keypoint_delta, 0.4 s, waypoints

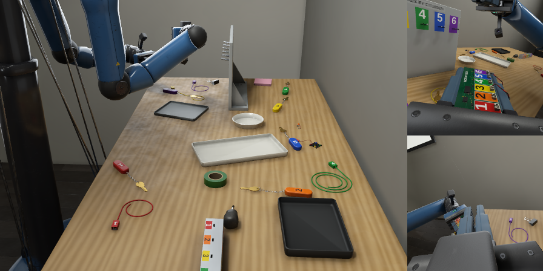R -97 341 1659, -30 14 94, 95 8 30, 8. L -175 474 1720, 70 0 -72, -72 0 -70, 37. Base. Camera 617, 0 42 91, 100 1 0

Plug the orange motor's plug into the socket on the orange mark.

R536410488592531515603534490 L500500500508501508492501493 B500500500
